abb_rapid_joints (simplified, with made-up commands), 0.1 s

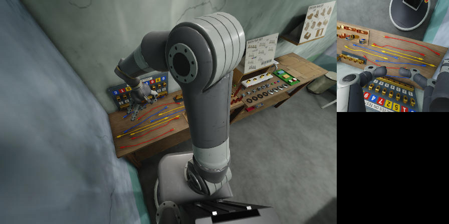R joints -23 18 12 111 -35 67 -91, 477 221 368, 5 -19 -98, -47 86 -19, 28, tips 0 -27 158, 30 125 157, 0 25 160, -30 125 157. Torso joints 908. Base. Camera 11 149 965, 56 -6 -83, -11 -99 0
MoveAbsJ [-23.5,17.6,12.4,111.0,-35.4,66.7,-90.9], v10, fine, tool0;
g_MoveTo 27.8;
Set_thumb [0.0,-26.6,157.9];
Set_index [30.3,124.8,157.0];
Set_middle [0.0,24.5,160.2];
Set_ring [-30.3,124.8,157.0];
Set_torso [907.9];
Set_base [0.0,0.0,0.0];

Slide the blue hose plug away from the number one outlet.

MoveAbsJ [-20.6,21.2,20.1,108.3,-41.1,68.0,-91.4], v400, fine, tool0;
g_MoveTo 27.7;
Set_thumb [0.0,-26.8,158.2];
Set_index [30.3,125.0,156.9];
Set_middle [0.0,24.8,160.4];
Set_ring [-30.3,125.0,156.9];
